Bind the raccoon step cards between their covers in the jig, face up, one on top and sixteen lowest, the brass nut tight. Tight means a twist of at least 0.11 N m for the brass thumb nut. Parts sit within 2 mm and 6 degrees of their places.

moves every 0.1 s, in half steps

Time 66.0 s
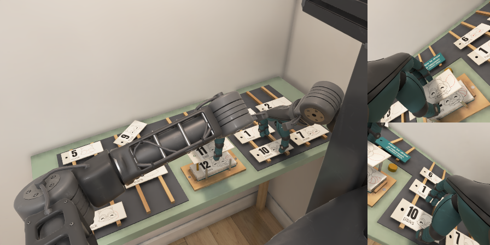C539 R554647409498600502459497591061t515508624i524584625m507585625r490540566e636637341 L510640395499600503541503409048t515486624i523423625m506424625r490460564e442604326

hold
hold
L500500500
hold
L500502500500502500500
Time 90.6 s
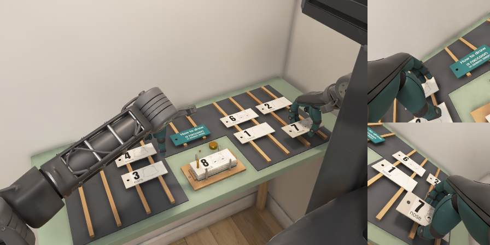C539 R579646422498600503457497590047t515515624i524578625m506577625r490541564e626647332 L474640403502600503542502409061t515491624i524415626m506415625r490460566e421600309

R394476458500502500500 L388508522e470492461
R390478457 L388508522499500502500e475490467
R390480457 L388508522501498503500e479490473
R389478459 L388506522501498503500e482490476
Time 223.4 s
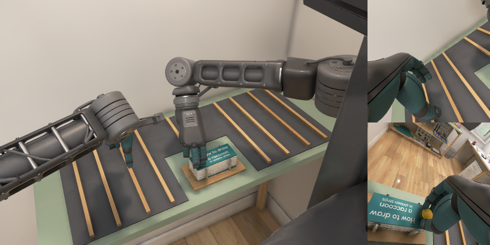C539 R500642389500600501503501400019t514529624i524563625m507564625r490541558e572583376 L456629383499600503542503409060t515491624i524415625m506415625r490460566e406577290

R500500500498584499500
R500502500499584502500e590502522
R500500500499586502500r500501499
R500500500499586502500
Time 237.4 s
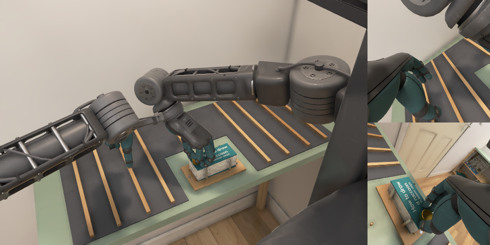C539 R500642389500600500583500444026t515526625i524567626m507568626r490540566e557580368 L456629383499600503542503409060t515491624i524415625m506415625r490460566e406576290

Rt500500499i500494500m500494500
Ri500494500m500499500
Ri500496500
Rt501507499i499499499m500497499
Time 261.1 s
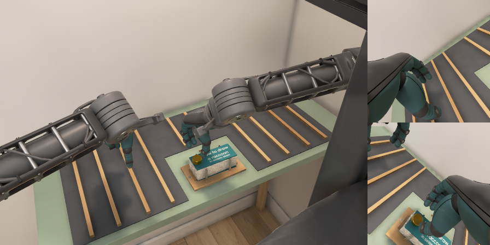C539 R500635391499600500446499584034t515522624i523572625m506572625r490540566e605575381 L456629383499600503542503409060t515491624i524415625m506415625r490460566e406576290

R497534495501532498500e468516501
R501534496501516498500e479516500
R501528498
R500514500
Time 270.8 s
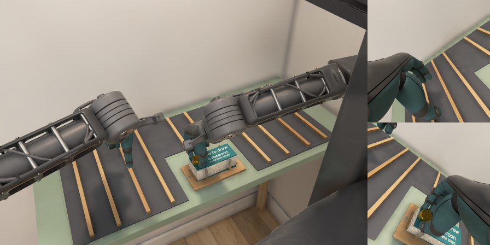C539 R500642390499600500459500591024t515524624i524563625m507564625r490540566e600578381 L456629383499600503542503409060t515491624i524415625m506415625r490460566e406576290

Ri500501500m500496501
Rm500496501
Rt500502500i500498499m500500499
Rt500506499i499495499m499498498r500500498
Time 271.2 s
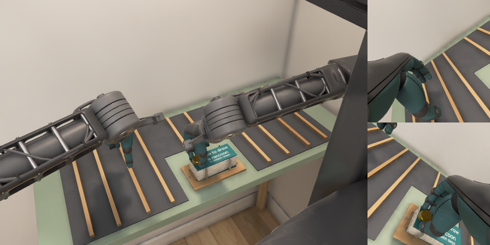C539 R500642390499600500459500591022t515524624i524562625m507561625r490540566e600578381 L456629383499600503542503409060t515491624i524415625m506415625r490460566e406576290

Rt500505499i499496499m499499498r500500497
hold
Rt500504499m500498499r500500497
Rt501505499i500496499r500500497
hold
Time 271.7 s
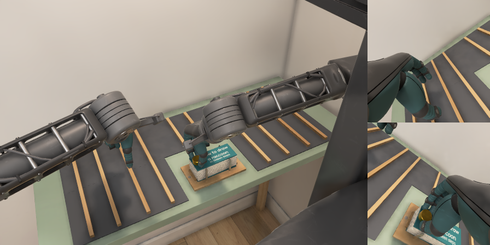C539 R500642390499600500459500591020t515525624i524561625m506561625r490540562e600578381 L456629383499600503542503409060t515491624i524415625m506415625r490460566e406576290

Rt500505499m500497499r500500497
Rt500506499i499496499
R500500500r500501498
Rr500501498
hold
R502500501
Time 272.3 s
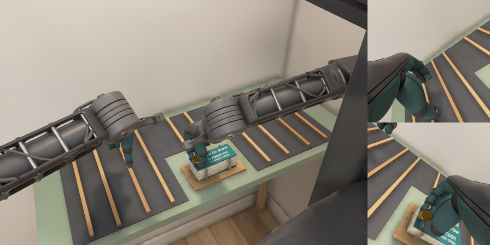C539 R500642390499600500459500591020t515526624i524561625m506560625r490541558e600578381 L456629383499600503542503409060t515491624i524415625m506415625r490460566e406576290

Rt501507499i499495499r500501499
hold
hold
Rt500507499r500501499
hold
R502500501
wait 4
R502500501
hold
hold
Ri499494498m500498500
hold
Rt500506499i499496499m500499500
Rt500502500i500499500
Rt500499500i500501500m500501499
Rt500497500i500503500m500503500
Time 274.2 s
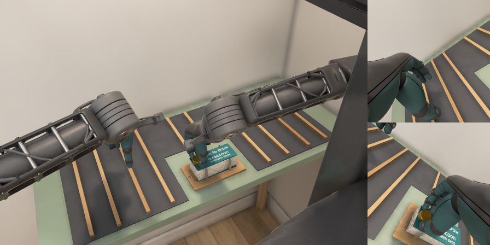C539 R500642390499600500459500591021t515525624i524562626m506561625r490543556e601578381 L456629383499600503542503409060t515491624i524415625m506415625r490460566e406576290

Rt500495500i500505500m500506500
Rt500484499i501521499m500519500r500498504
Rt500488500i500519499m500519500r500497506
Rt500492500r500497507
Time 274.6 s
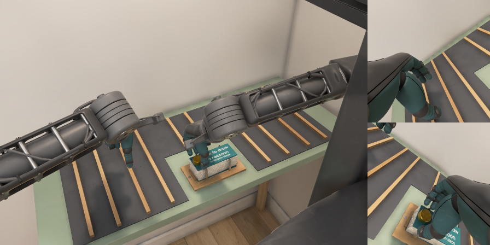C539 R500642390499600500459500591050t515513624i525579625m506577625r490541559e601578381 L456629383499600503542503409060t515491624i524415625m506415625r490460566e406576290

Ri499504500r500499506
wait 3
Rr500500501
hold
R500498500
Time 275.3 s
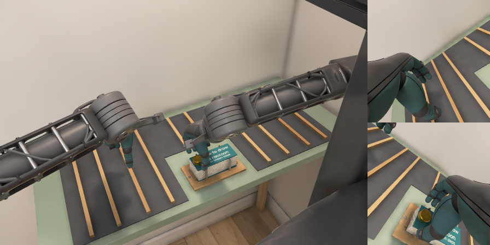C539 R500642390499600500459500591056t515511624i524583625m506582625r490540566e601578381 L456629383499600503542503409060t515491624i524415625m506415625r490460566e406576290

R500480500
R503460503
R517438518502502501500
R536430532504502501500
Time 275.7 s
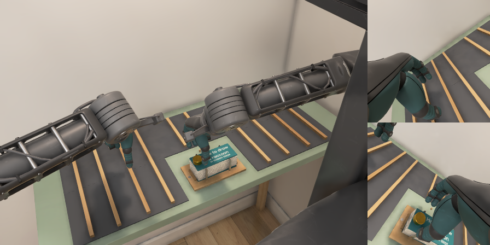C539 R501635391499600500459499591056t515511624i524583625m506582625r490540566e603575381 L456629383499600503542503409060t515491624i524415625m506415625r490460566e406576290

R544442541504502501500e547466496
R541470536
R524490522
hold
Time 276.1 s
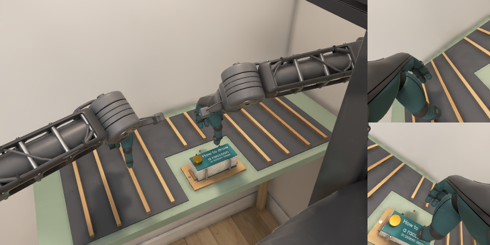C539 R509627398498600502460497591056t515511624i524583625m506582625r490540566e611571380 L456629383499600503542503409060t515491624i524415625m506415625r490460566e406576290

hold
hold
hold
hold
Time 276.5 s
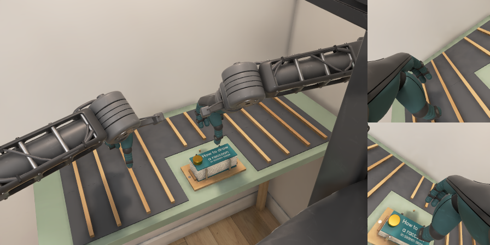C539 R509627398498600502460497591056t515511624i524583625m506582625r490540566e611571380 L456629383499600503542503409060t515491624i524415625m506415625r490460566e406576290

hold
hold
hold
hold
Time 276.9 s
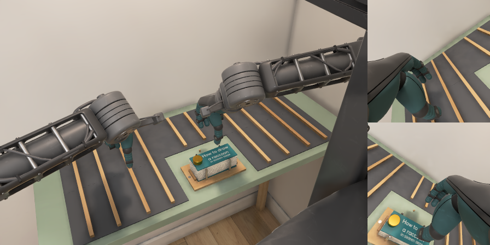C539 R509627398499600502460497591056t515511624i524583625m506582625r490540566e611571380 L456629383499600503542503409060t515491624i524415625m506415625r490460566e406576290

done
